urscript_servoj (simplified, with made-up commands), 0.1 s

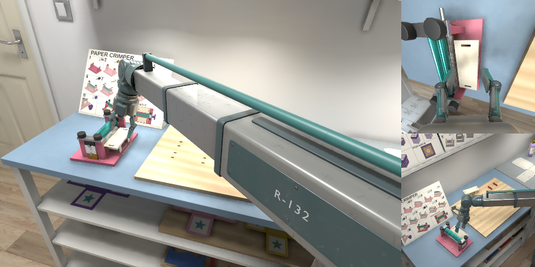R joints 43 87 172 172 12 -76 41, 700 -547 83, 29 2 -96, -96 -7 -29, 56. Torso joints 635. Base. Camera 279 109 529, 17 -84 -52, -97 -23 5
servoj([0.7555, 1.5162, 0.172, 0.172, 0.2177, -1.3187, 0.7071])
rq_move(105)
set_torso([0.635])
set_base([0.000, 0.000, 0.0000])

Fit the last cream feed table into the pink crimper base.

servoj([0.7907, 1.5689, 0.170, 0.170, 0.1933, -1.4031, 0.5985])
rq_move(71)
set_base([0.000, 0.000, 0.0001])
